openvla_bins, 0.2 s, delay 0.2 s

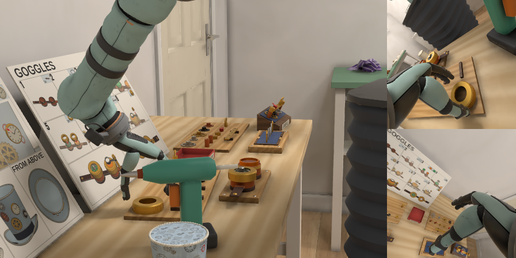R 127 -309 1200, 3 97 22, -81 -11 57, 81, tips 13 -10 103, 18 89 104, 3 90 105. L -82 111 1021, 3 97 22, -95 10 -30, 63, tips 13 -2 105, 20 -77 105, 5 -77 105. Camera 374, -3 -97 -22

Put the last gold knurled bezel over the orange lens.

128 128 128 128 128 128 255 128 128 128 128 128 128 128 128 128 129 135 130 128 128 128 200 128 128 128 128 128 128 128 128 128
